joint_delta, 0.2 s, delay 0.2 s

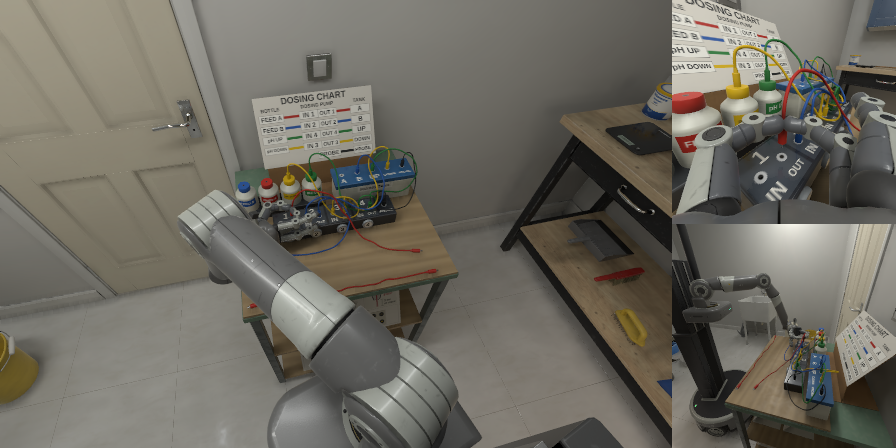R joints -21 78 -5 81 121 -104 102, 710 -84 883, 40 -92 3, -92 -40 0, 0, tips 0 -12 158, 30 96 176, 0 9 161, -30 95 176. Torso joints 800. Base. Head -28 50. Camera 8 121 1665, 57 -30 -77, -46 -89 0

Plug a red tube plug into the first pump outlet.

R499508499492502497498500t500516490i500500500m500476482r500501499
